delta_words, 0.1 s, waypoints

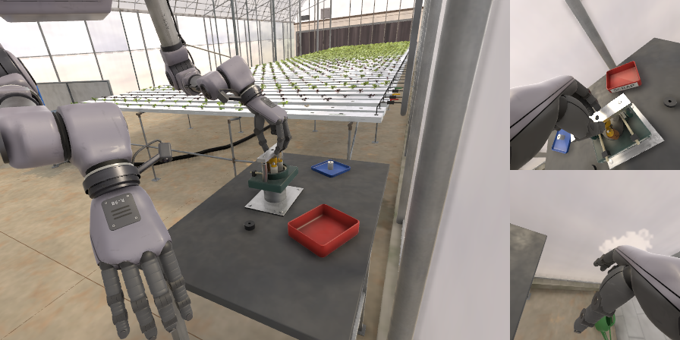R -148 279 269, 0 100 0, 56 0 -83, 96, tips 15 -12 123, 26 105 124, 5 106 125, -16 106 122, -40 102 103. L 25 252 698, 0 100 0, -88 0 48, 19, tips 15 -30 124, 22 -64 126, 5 -64 126, -11 -40 64, -27 -38 58. Camera 412, -3 41 91, 100 8 0

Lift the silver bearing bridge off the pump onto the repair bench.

R right 0 cw 1 L left 1 up 18 away 1 close 15t502484495i499510497m500510496r500500497l500500498
